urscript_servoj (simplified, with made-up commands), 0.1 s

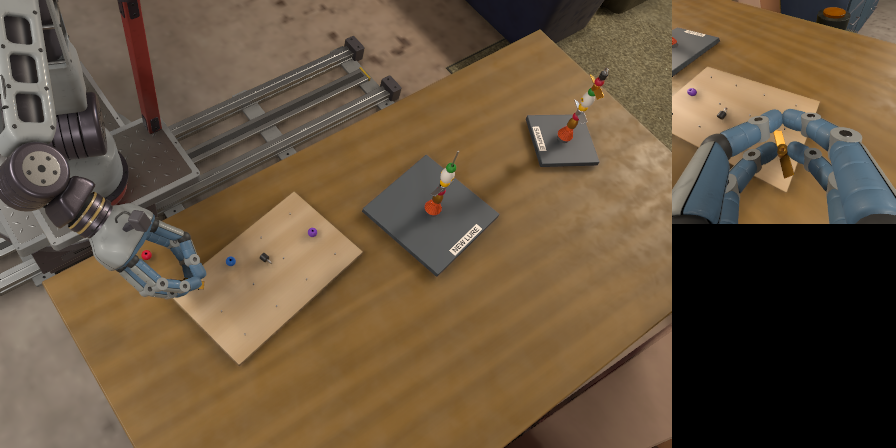R joints 21 -8 119 61 51 1, 787 -1 88, 67 48 -57, 58 -81 0, 0, tips 18 -8 146, 18 6 146, -18 10 147, -18 -14 147. Torso joints 69. Camera 1207 -160 1011, -35 37 -86, 58 81 11
servoj([0.3605, -0.1467, 2.0706, 1.0622, 0.8971, 0.0168])
rq_move(255)
set_thumb([0.018, -0.008, 0.146])
set_index([0.018, 0.006, 0.146])
set_middle([-0.018, 0.010, 0.147])
set_ring([-0.018, -0.014, 0.147])
set_torso([0.069])

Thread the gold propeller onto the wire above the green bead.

servoj([0.2457, -0.1277, 1.9825, 1.0241, 0.9416, 0.0887])
set_thumb([0.018, -0.006, 0.145])
set_index([0.018, 0.003, 0.145])
set_middle([-0.018, 0.003, 0.145])
set_ring([-0.018, -0.007, 0.145])
